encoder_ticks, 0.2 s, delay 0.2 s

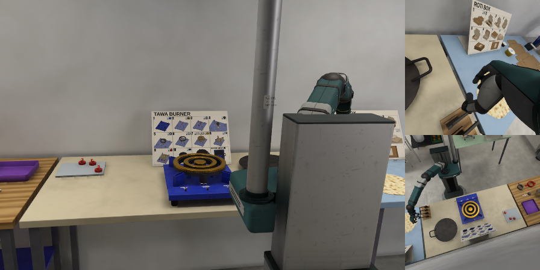R joints 38 62 45 47 22, 671 -435 1032, 3 27 -96, 55 -81 -21, 17, tips 17 24 107, 17 69 108, 6 44 74. Torso joints 708. Base. Camera -855 432 1464, 96 -14 -26, -14 -99 3
2475,2749,2562,2577,2303,17,17,24,107,17,69,108,6,44,74,708,0,0,2048

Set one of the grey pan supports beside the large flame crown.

2492,2748,2572,2651,2458,17,17,24,106,17,70,108,6,44,74,708,0,0,2048
